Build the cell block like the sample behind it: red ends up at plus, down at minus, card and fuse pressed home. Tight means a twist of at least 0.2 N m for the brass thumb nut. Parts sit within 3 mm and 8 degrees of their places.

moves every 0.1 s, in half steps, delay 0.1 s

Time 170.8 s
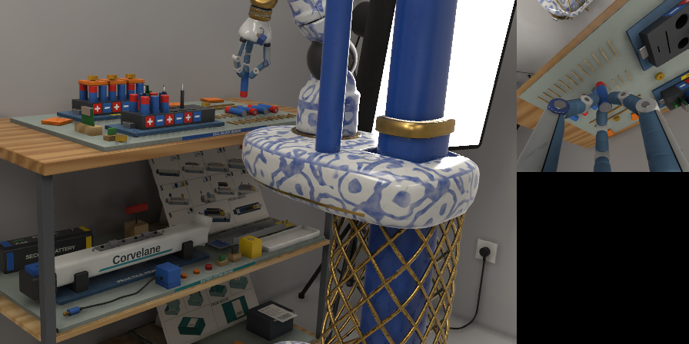C514 R491546701482597517407478531018t500485646i516508646m483508646e499454613

R416464418493468485500e488524432
R416464418494468487500e496518442
R416462416492468488500e500512454
R416464416490468489500e501512466
R416468418491470490500e499510477
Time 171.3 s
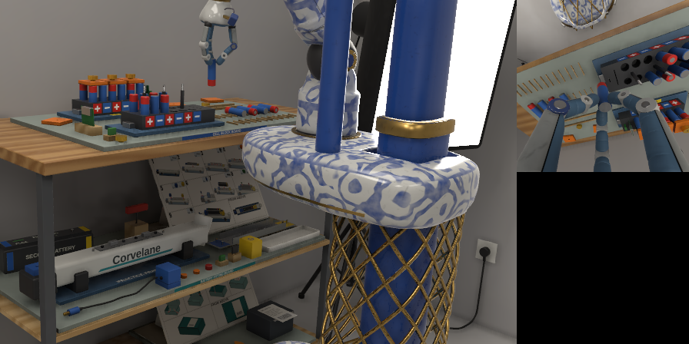C514 R467536676493599508400493501018t500485646i516508646m483508646e497459595

R422488422491470490500e493512484
R429512431491474492500e484514490
R454534456494482496500e484514495
R481540481496492499500e487510498
R496526495
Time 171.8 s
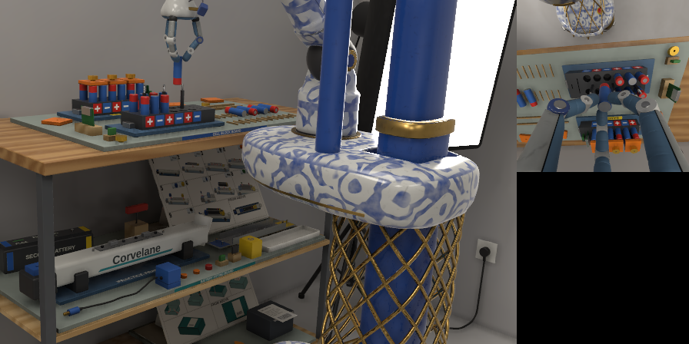C514 R449536657501600501403501477018t500485646i516508646m483508646e494463590

R500510500
R500502500500500500500
hold
hold
hold
R500498500
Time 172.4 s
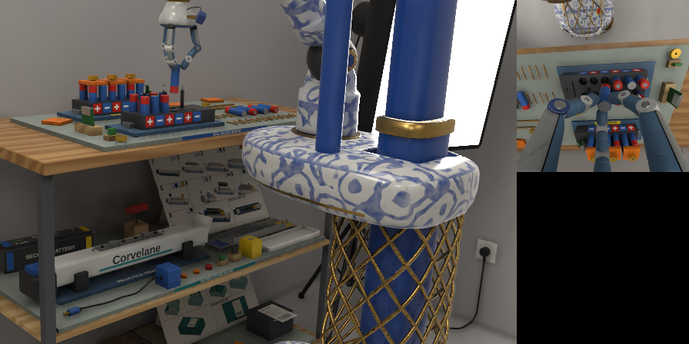C514 R449539657500600500403500476018t500485646i516508646m483508646e493464590

hold
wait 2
R497516499503500495500
R495534497506500492500
R496546499504500494500
R500546500
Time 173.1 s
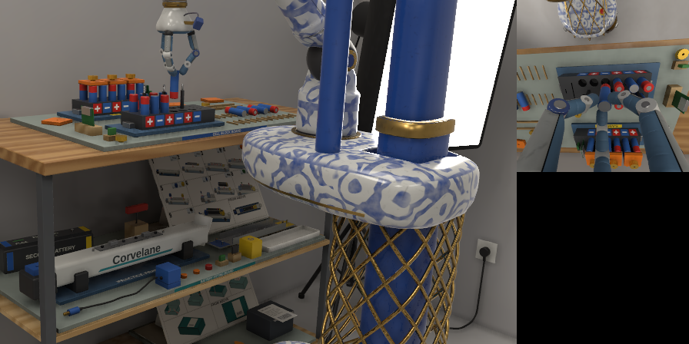C514 R448543657503600502403504476018t500485646i516508646m483508646e491466589

R503536501
R502524499e490512495
R500524500
R500528500
R500528500
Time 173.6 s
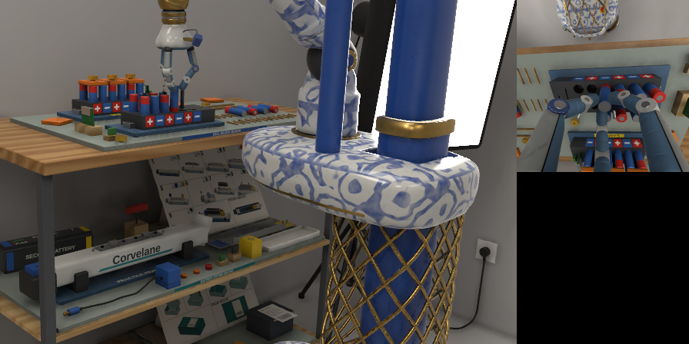C514 R448553657504600502403505476018t500485646i516508646m483508646e488469589

R500526500
R500518500
hold
hold
hold
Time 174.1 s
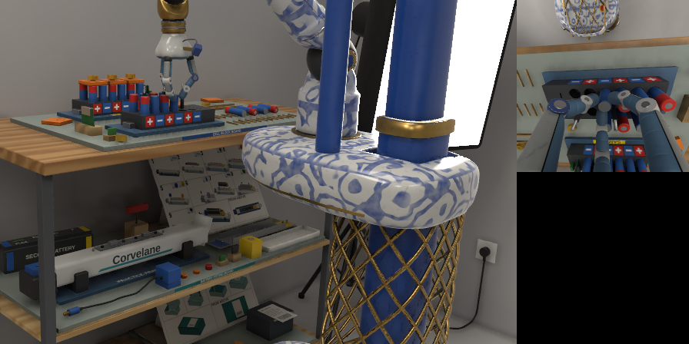C514 R448558657504600503403505476018t500485646i516508646m483508646e486471589

Rt500499500m503500499
Rt500497500i499501499m501501499
Rt500495501i502502500m499502500
Rt500495501i502503501m498502500
Ri502502501m498502501
Rm499501500
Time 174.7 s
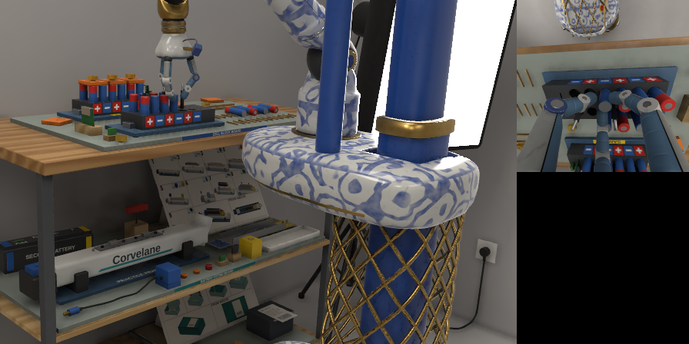C514 R448558657504600503403505476024t500480646i517510646m482509646e486471589

R502484499
R502458499
R510438511500506500500t500498500i502501500m499501500e516484503
R524432534500514500500e511484513
R542452558500526500500i501501500e500486527
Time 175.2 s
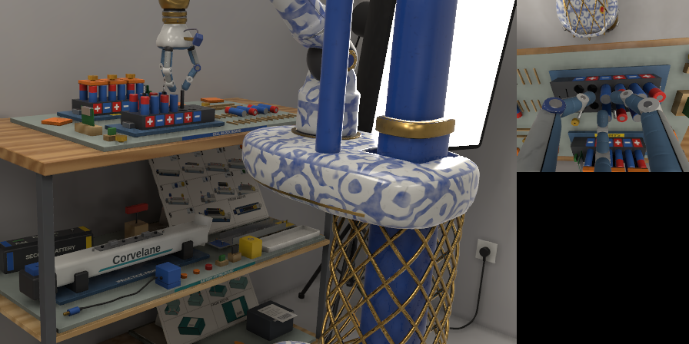C514 R448552657504600502403504477027t500479647i519511647m481510646e489468589

R559490578501534502500e486494540
R565518588501538502500e472502551
R568526592501540502500e467506561
R568528592501542502500e467508567
R567528590501540502500e469512573
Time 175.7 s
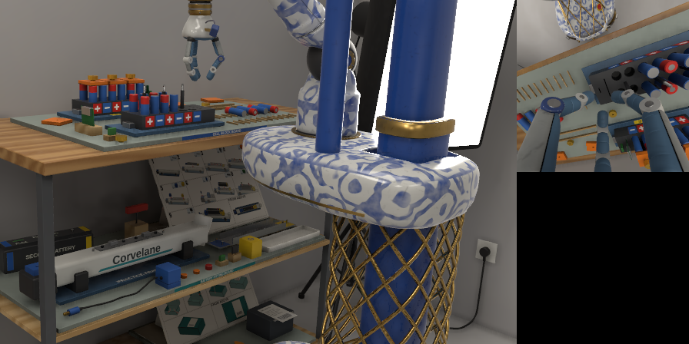C514 R464547678503600501400503508030t500477647i520512647m480511647e485467601

R567528590501540502500e469516579
R567526590503540501500e473518585
R568528592503540501500e477520592
R568528592501540502500e483526596
R565526590501540502500e490530598
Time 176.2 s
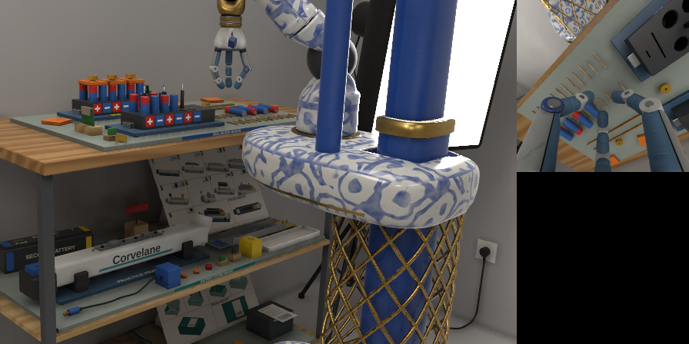C514 R481555702501600500410501544030t500477647i520512647m480511647e477471624

R563526585501538502500e497530594
R551528565502530499500e500528576
R529532539502518499500e497524547
R512528517
hold
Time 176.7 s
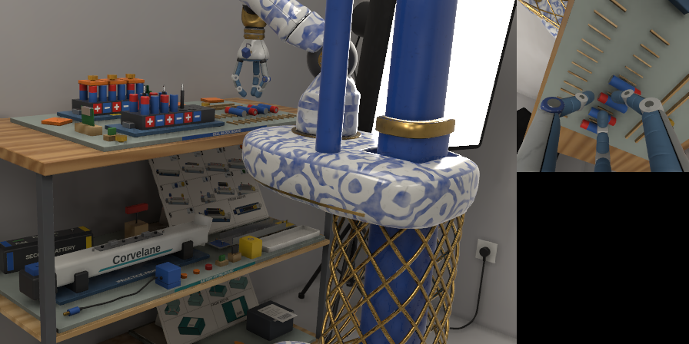C514 R496563721500600499427501568030t500477647i520512647m480511647e476478646

hold
hold
hold
hold
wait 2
R511520507
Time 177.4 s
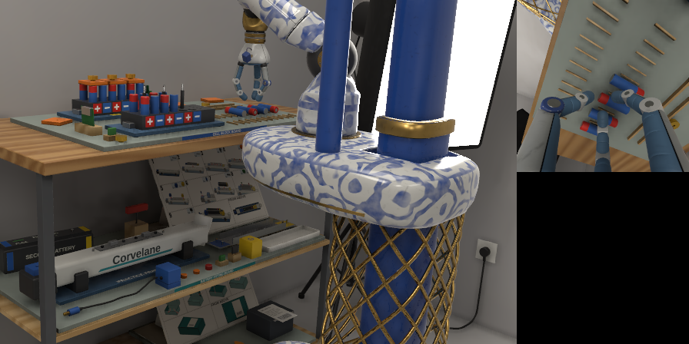C514 R496565722500600500427500569030t500477647i520512647m480511647e476479646

R518540515
R515546514
R509540508e496520520
R505528503e494518513
R503518501t500503500i497498500m502499500
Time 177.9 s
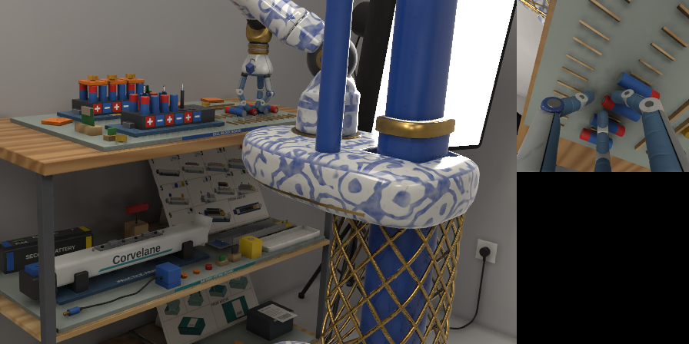C514 R499573724500600500427500569030t500477647i520512647m480511647e475483652

R500508500t500505500i495497500m504498500
R498504501t500505500m504498500
Rt500505500i496497500m504498500
R499500503t500502499i496498498m503498498
Rt500501499i495498498m504498498
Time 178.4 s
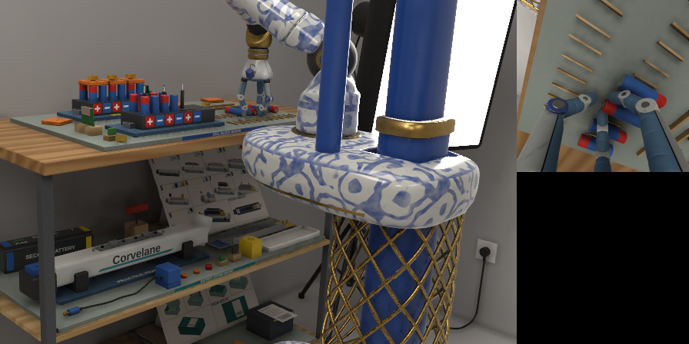C514 R499576724500600500427500569022t500482647i517509647m483509647e475484652

R500500500m504499498
Ri496499498
hold
R500498500501500502500
R498488501501500504500
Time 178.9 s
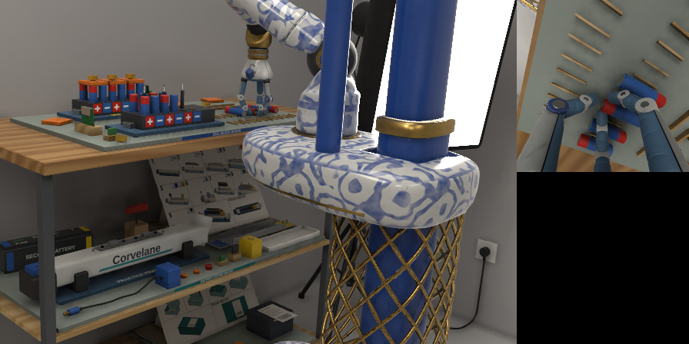C514 R499576725500600500427500569019t500484646i516507646m483508646e475484653

R497480503504500505500
R497476505506500506500
R496474506509500508500
R494474506509500510500
R490476508510500511500
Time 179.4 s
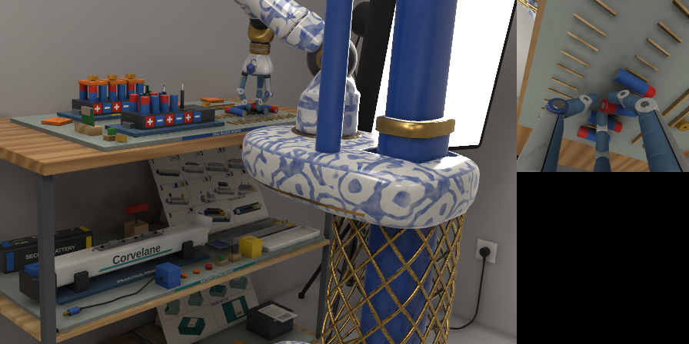C514 R498571726495600504428494569019t500484646i516507646m483508646e477480651

R487478511513500515500e513480487
R487480513513500515500
R486484515513500515500
R484486516516500516500
R482486516516500516500
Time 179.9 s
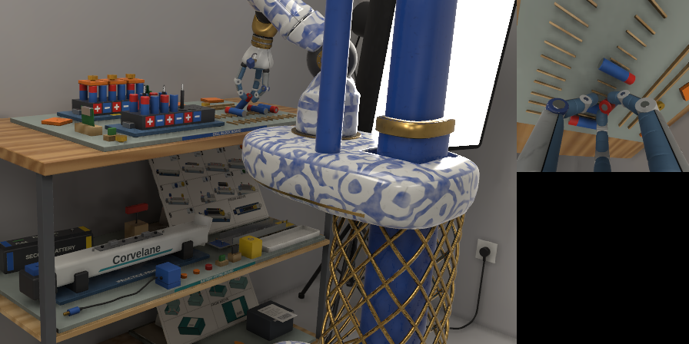C514 R494566729483597515429477567019t500484646i516507646m483508646e481474648

R483484514513500515500
R487480513513500513500
R490476509510500511500
R495482504506500506500
hold
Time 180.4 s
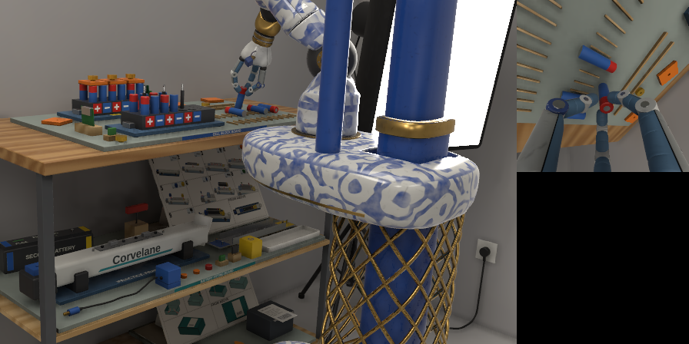C514 R490562733472592526433462564019t500484646i516507646m483508646e485469646

hold
hold
hold
hold
hold
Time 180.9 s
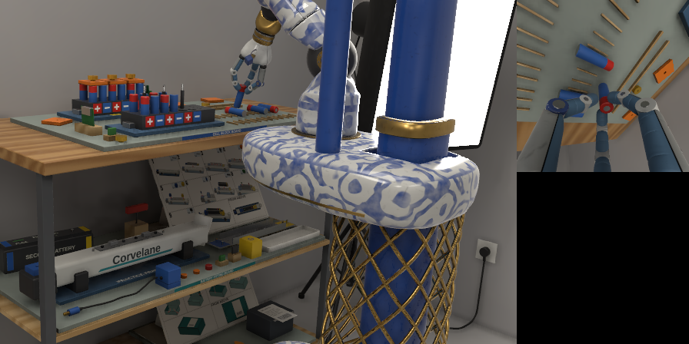C514 R490560733470591528434460563019t500484646i516507646m483508646e486468646

hold
hold
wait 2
R492480490501494497500e497494484
R484460476502484493500e498486463
R466452452503466484500
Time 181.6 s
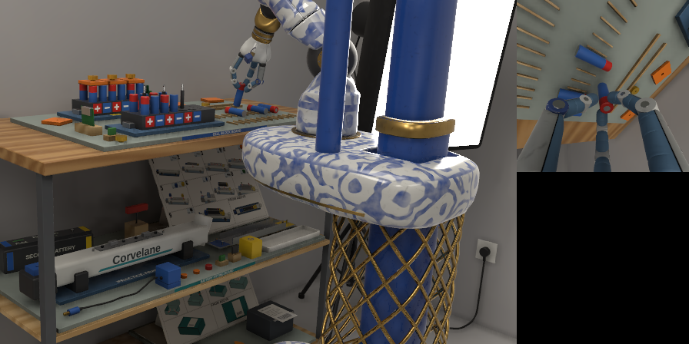C514 R489557732471592527431460561019t500484646i516507646m483508646e486468644

R449454433505452477500
R440454421504444473500e503482413
R439454417502442474500e503488419
R437456417501440477500e507490426
R438456419499440477500e512490435
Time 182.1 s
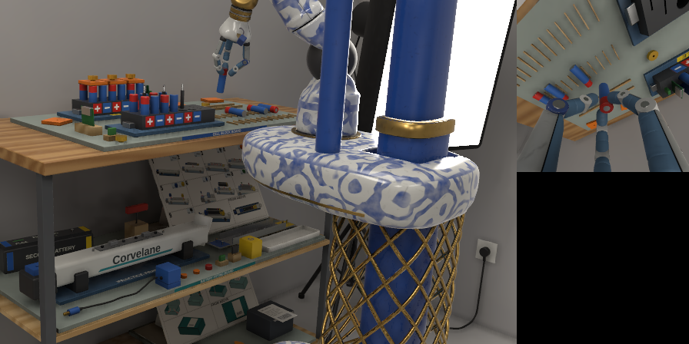C514 R475545712480596519405476521019t500484646i516507646m483508646e486462624

R438454419497440478500e516492444
R438454419496440480500e518492452
R440456419494440481500e517492461
R439456417494440483500e517492469
R437458417493438484500e516492478
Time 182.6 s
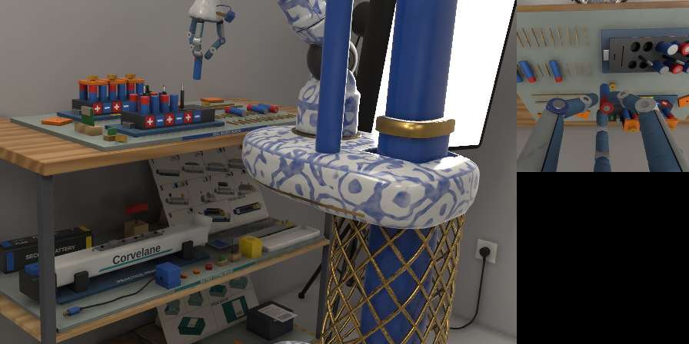C514 R461535692489599510404493473019t500484646i516507646m483508646e491460609

R439468421491440486500e509496489
R446504431490448489500e498504492
R457540445491458492500e487510494
R475550468494474496500
R492542488
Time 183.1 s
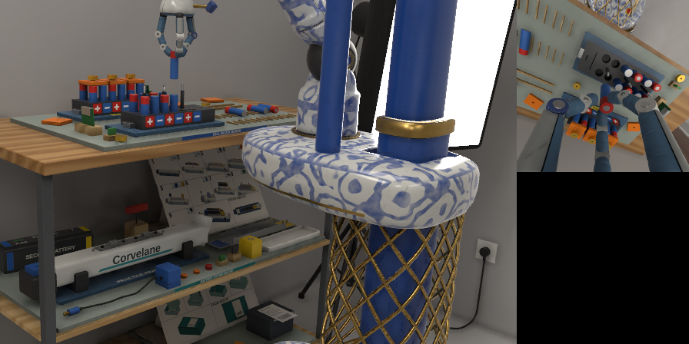C514 R446534672500600501430500429019t500484646i516507646m483508646e491460605

R499522498
R500506500
R500500500
hold
hold
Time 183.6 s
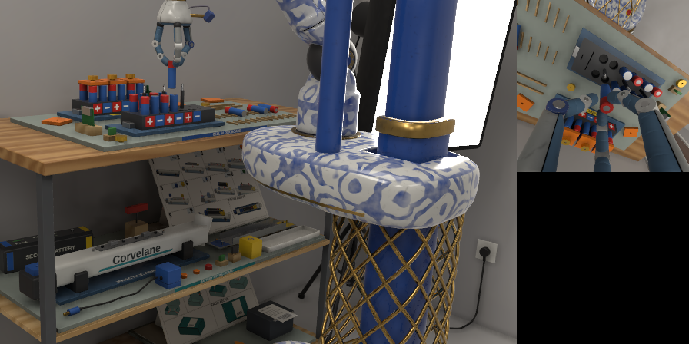C514 R445539671500600500431500427019t500484646i516507646m483508646e490461605

hold
hold
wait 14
R502516499499500503500
R503532497
R501546497499500503500
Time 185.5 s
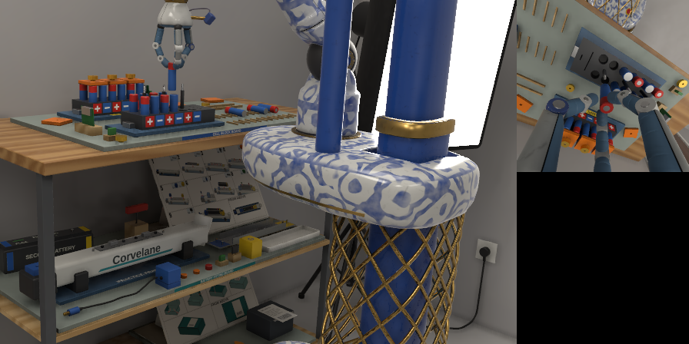C514 R445541671499600499431499428019t500484646i516507646m483508646e490461605

R500552500e481514500
R500544500e482516497
R500530500
R502524499
R502526499
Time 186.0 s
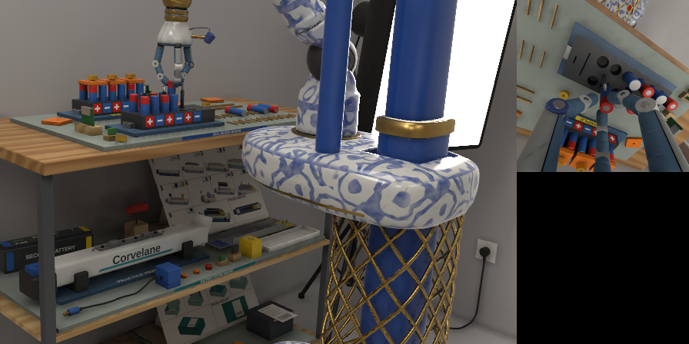C514 R445552671498600499431498428019t500484646i516507646m483508646e486464605

R500530500
R500530500
R500518500
hold
R500500500
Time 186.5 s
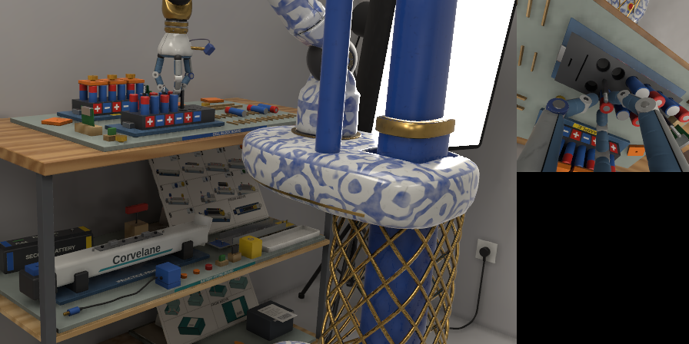C514 R446558671498600499431498428019t500484646i516507646m483508646e484466606

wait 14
Rt500499500i497501499m503500499
Rt500497501i500502500m501501500
Rt500496501i502503500m499502500
Rt500496500i502503500m499502500
Rt500498500i501503500m499502500
R500498500t500499500
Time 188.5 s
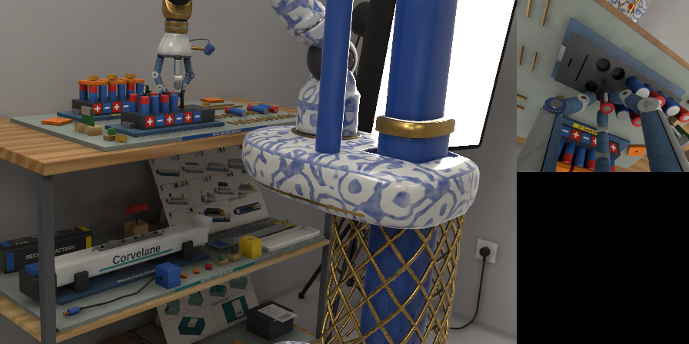C514 R445558671498600499431498428025t500479646i518510646m482510646e484466606

R500476500e505496496
R502446499t500498500i502501500m498501500e517486494
R509416508500506500500e527476498
R519400521500514500500e531474505
R544432545499530498500e516484518
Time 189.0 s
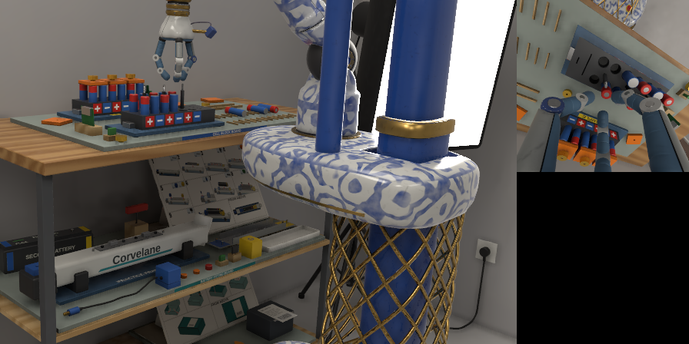C514 R447545672498600499429498430030t500477646i520512646m480511646e488463605

R568476568497546499500e497498530
R580512583497554499500e481508540
R582530585499556498500e473514547
R584536582501556497500e469520554
R583536580501554497500e469524561
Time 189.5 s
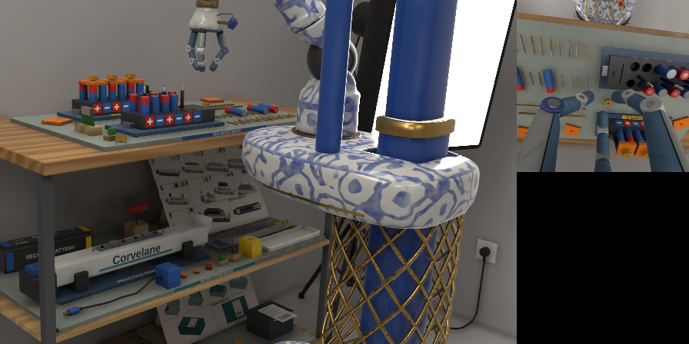C514 R463542689498600499408498462030t500477646i520512646m480511646e487462614

R582536583501554497500e470526569
R580538583501556497500e472530576
R579538581501556497500e478534581
R581536581501556497500e484538587
R582536583502554499500e492540591
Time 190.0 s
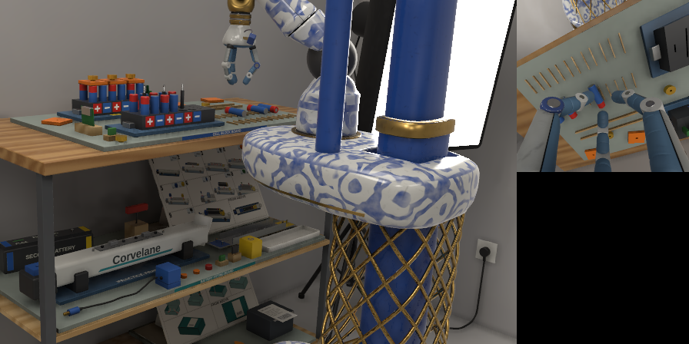C514 R487553713499600499402500518030t500477646i520512646m480511646e480470633

R582536583502554499500e499542593
R579536580502554499500e507544592
R575534576502552499500e514544588
R560526560502540499500e514536569
R541518541502528499500
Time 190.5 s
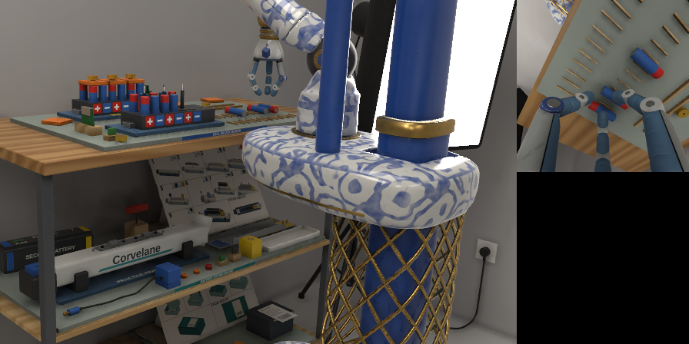C514 R508563735500600499422500562030t500477646i520512646m480511646e480481659

R519508521502514499500
R507502508502504499500
hold
R499498498502500499500
hold
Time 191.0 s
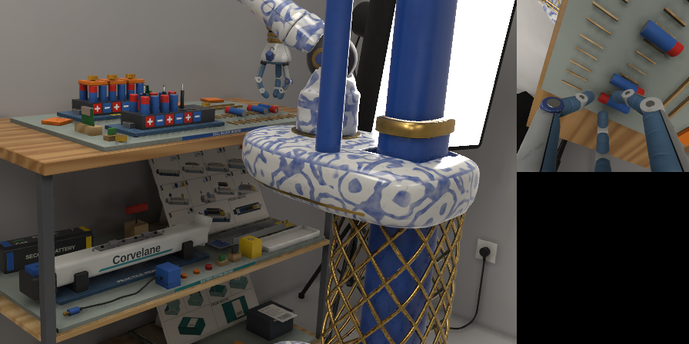C514 R512565739500600500428500569030t500477646i520512646m480511646e482485666

hold
hold
R509520508
R518540515
R517546513
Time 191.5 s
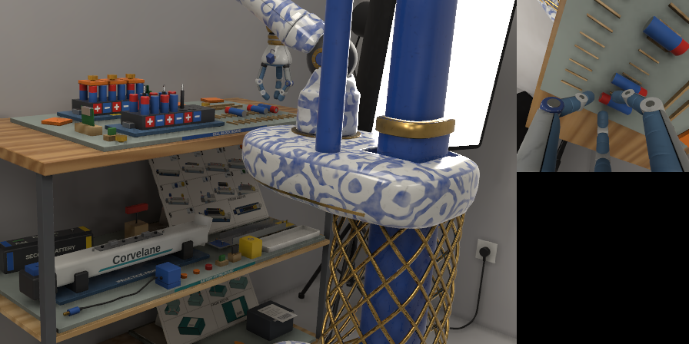C514 R513566739500600500428500569030t500477646i520512646m480511646e482485666

R510542505e499522515
R503530501e497518509
R500516500t500502500i498499500m502499500e497510505
R500506500t500504500i496498500m504498500
R498504501t500504500
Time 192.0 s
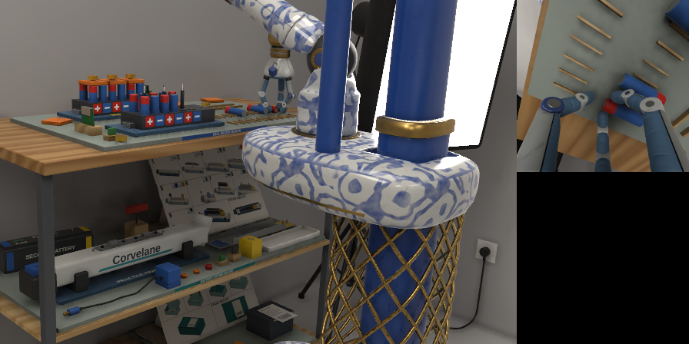C514 R515576741500600500428500569028t500478646i519511646m481511646e483490670

Rt500504500i496498500m504498500
R499500503t500501500i499500500m501500500
Rt500502499i496498498m504498498
hold
Rt500502499i495498498m505498498
hold
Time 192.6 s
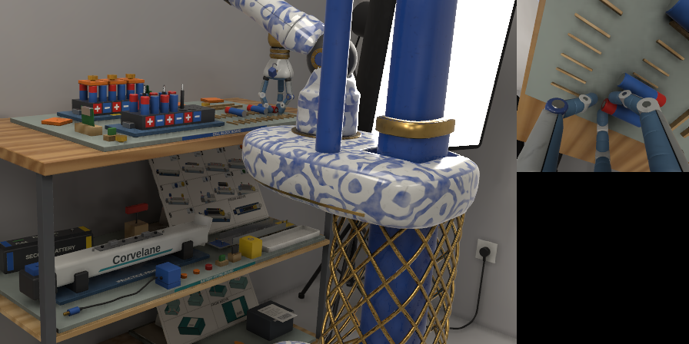C514 R515576741500600500428500569021t500483646i517509646m483509646e483490670

hold
Rt500501500
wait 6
Rm505498499
R500498500t500501500i494498498m505498498
R498488501501500502500
R497480503504500505500
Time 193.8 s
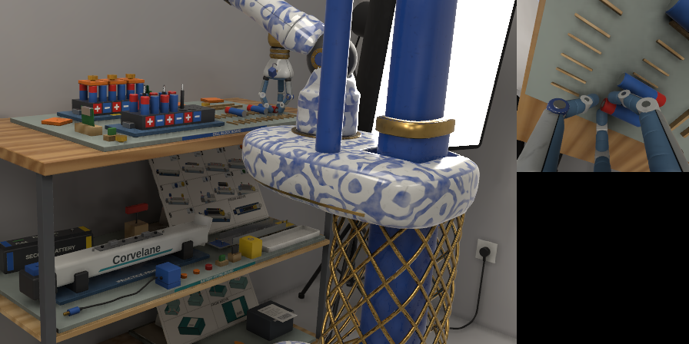C514 R514576741500600500428500569018t500485645i517508646m484507646e483490670

R495474504507500508500
R496474506509500508500
R494474506509500510500
R492476507510500511500
R489478512513500513500e508480491
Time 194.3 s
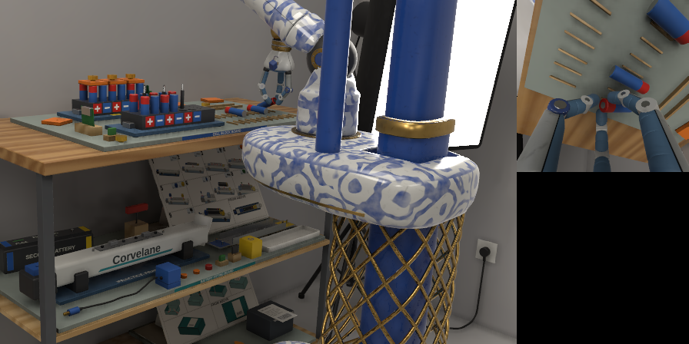C514 R513569743492599507428490569017t500486645i517507646m484507646e485485668

R486480515513500515500e508482491
R483484514513500515500
R483486514515500514500
R484486516515500514500
R484484516513500515500
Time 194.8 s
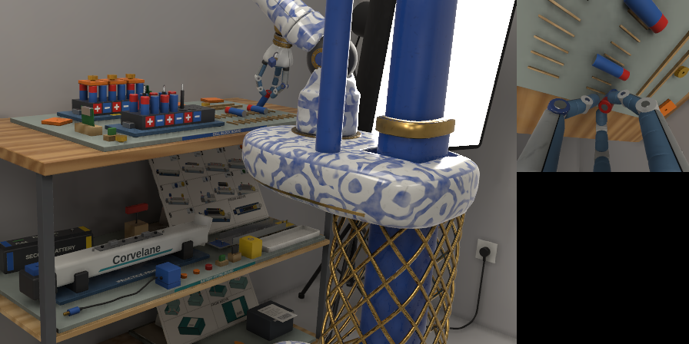C514 R508565747480596519430472566017t500486645i517507646m484507646e487479666

R487478513513500513500
R492476509510498511500
R495484504
R499494503
hold
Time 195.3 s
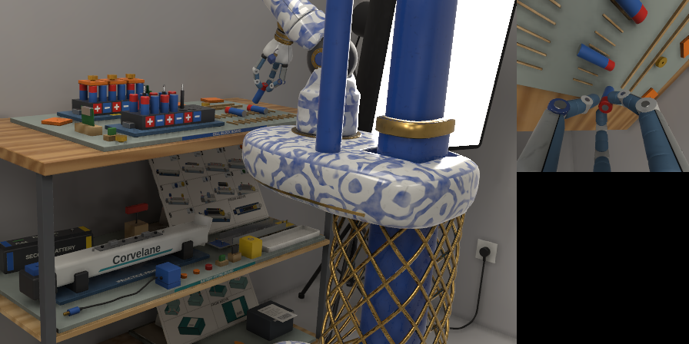C514 R506560750471592527433461563017t500486645i516507646m484507646e491475664

hold
hold
hold
R492480488501494497500
R482460472502486493500e491478461
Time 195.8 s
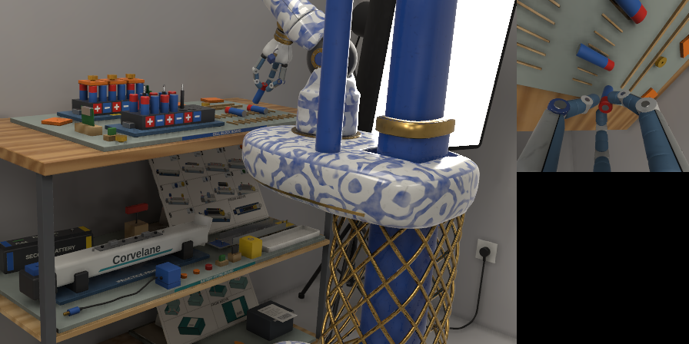C514 R506560750471592527433461563017t500486645i516507646m484507646e491475664

R467454443504470486500e485470433
R451458421505456482500e484464413
R443460409506450479500e487462403
R442460407503446478500e493466401
R442462407501446479500e501472405
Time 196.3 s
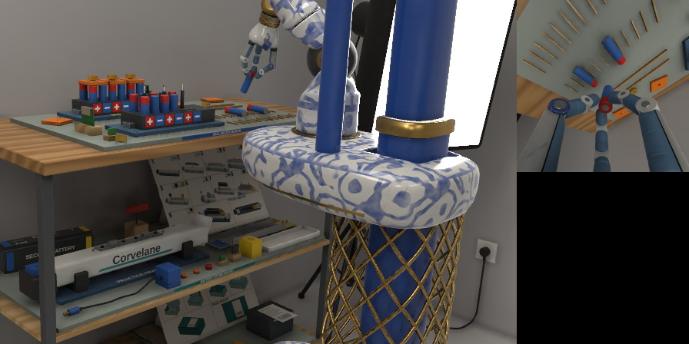C514 R494548732477595523411470534017t500486645i516507646m484507646e488466645

R443462409500446479500e506476408
R442462407500446481500e511480410
R441462408498446482500e514484415
R441462408498446482500e516488421
R441460408497444484500e521490428
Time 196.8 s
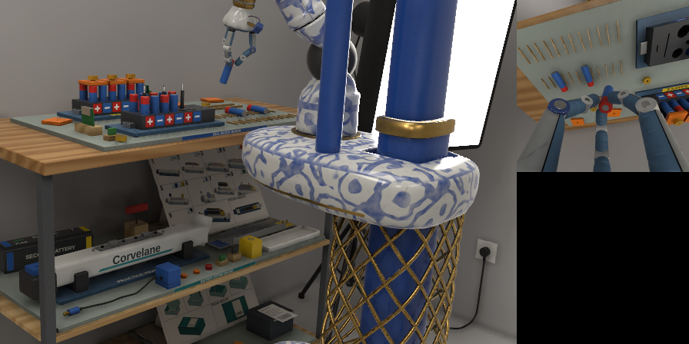C514 R479538707485598514402487487017t500486645i516507646m484507646e490460621

R442460407497444484500e523492436
R443460409495444485500e524494444
R441462410494444487500e525494454
R441462410494444487500e525494460
R441470408492444488500e522494470
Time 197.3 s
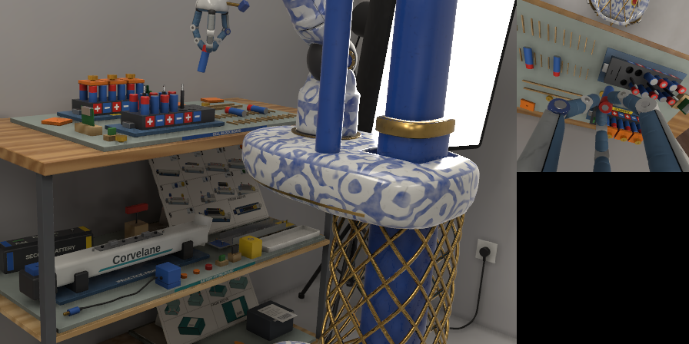C514 R464528682493600507420499440017t500486645i516507646m484507646e496458603

R443488409492446488500e516496478
R456530428493458492500e503504484
R470566453494472496500e488510489
R484568478496486499500e484510497
R496548493e487508500
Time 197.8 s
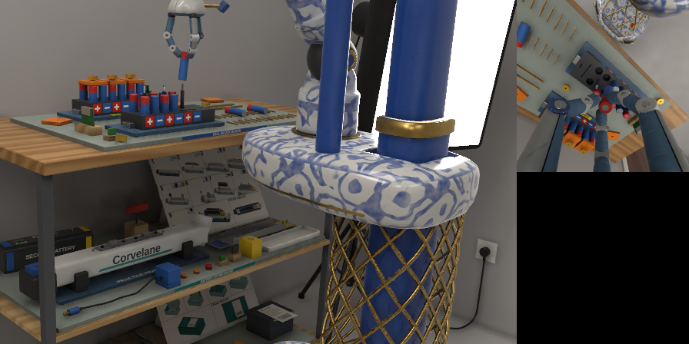C514 R453534664500600500447501415017t500486645i516507646m484507646e498459597

R502524499
R500508500500500500500
hold
hold
hold
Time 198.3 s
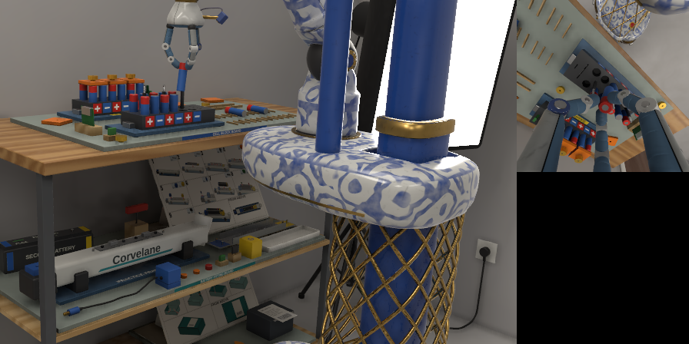C514 R453539664500600500448500415017t500486645i516507646m484507646e496460597

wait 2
R499504498513500494500
R499510496525500486500
R498520492529500484500
R499530496523500488500
R501538497515500493500
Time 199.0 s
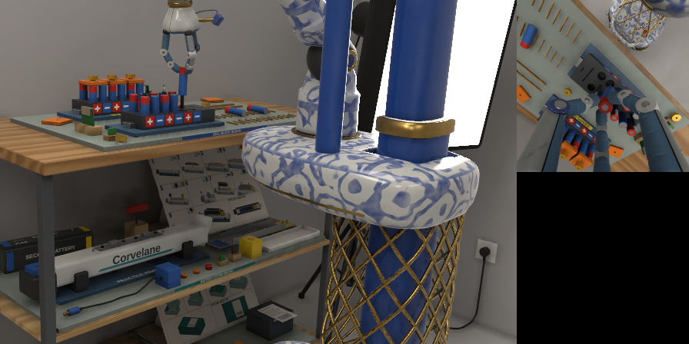C514 R453541663508599514449516416017t500486645i516507646m484507646e494464589

R500540500e482522485
R500526500
hold
hold
hold
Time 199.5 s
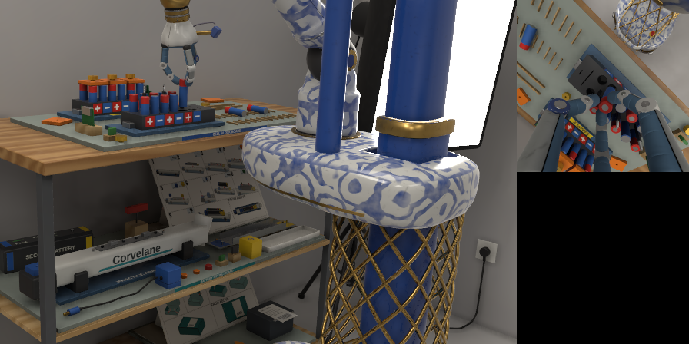C514 R453549663511597520449523417017t500486645i516507646m484507646e490469585

hold
hold
hold
hold
R500504500
R500510500498500501500
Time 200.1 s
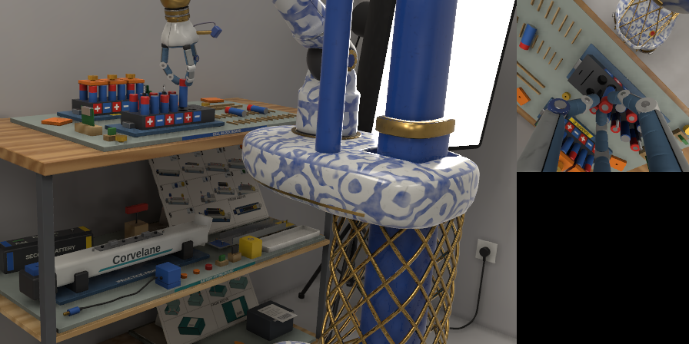C514 R453549663511597520449523417017t500486645i516507646m484507646e490469585

R500516500
R501518502
R500522500
R500526500
R500526500
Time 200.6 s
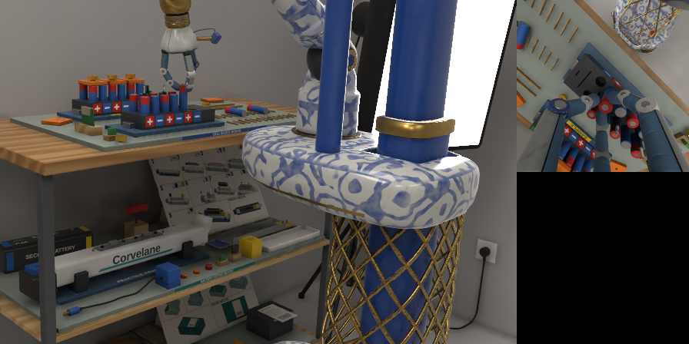C514 R453553663510598519449522417017t500486645i516507646m484507646e489470586

R502524499
R502514499
R500504500
hold
hold
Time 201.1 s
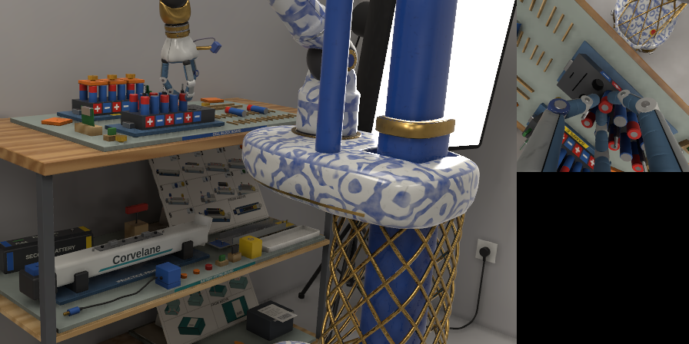C514 R453558663511598519449522417017t500486645i516507646m484507646e488471586

hold
Rt500498500i496501499m504501499
Rt500495501i500502500m500503500
Rt500494501i502504500m498504500
Rt500495501i502504501m498504501
hold
R501496502
